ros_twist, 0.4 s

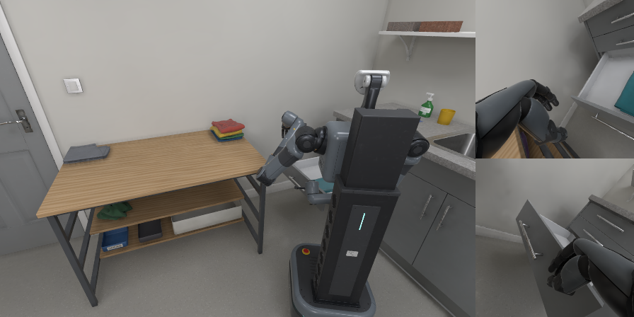R 367 102 552, 30 -10 -95, 91 -27 32, 6, tips 16 36 123, 24 58 125, 6 58 124, -13 56 121. L 474 265 874, 10 -1 -99, -99 0 -10, 46, tips 17 -15 124, 26 -78 125, 6 -78 124, -15 -78 121. Base. Camera -970 397 1515, 87 12 -48, 13 -99 -1

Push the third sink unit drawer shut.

right_twist: {linear: {x: 0.039, y: -0.073, z: -0.003}, angular: {x: -0.02, y: -0.08, z: -0.13}}
right_gripper: {position: 0.006}
right_thumb: {thumb_x: 0.000, thumb_y: 0.000, thumb_z: 0.000}
right_index: {index_x: 0.000, index_y: 0.000, index_z: 0.000}
right_middle: {middle_x: 0.000, middle_y: 0.000, middle_z: 0.000}
right_ring: {ring_x: 0.001, ring_y: 0.005, ring_z: 0.000}
left_twist: {linear: {x: 0.000, y: 0.000, z: 0.000}, angular: {x: 0.00, y: 0.00, z: 0.00}}
left_gripper: {position: 0.046}
left_thumb: {thumb_x: 0.000, thumb_y: 0.000, thumb_z: 0.000}
left_index: {index_x: 0.000, index_y: 0.000, index_z: 0.000}
left_middle: {middle_x: 0.000, middle_y: 0.000, middle_z: 0.000}
left_ring: {ring_x: 0.000, ring_y: 0.000, ring_z: 0.000}
cmd_vel: {linear: {x: 0.000, y: 0.000}, angular: {z: 0.000}}
